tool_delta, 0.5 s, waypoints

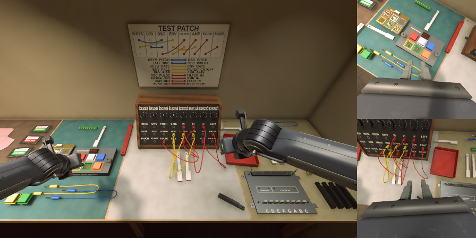R 181 480 373, -9 85 52, 98 0 17, 24. L -421 569 351, -24 83 50, 89 -1 45, 21. Base. Head 0 42. Camera 746, 0 67 74, 100 0 0

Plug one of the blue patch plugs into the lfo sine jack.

R500500500 L453451535543516452500 E499500
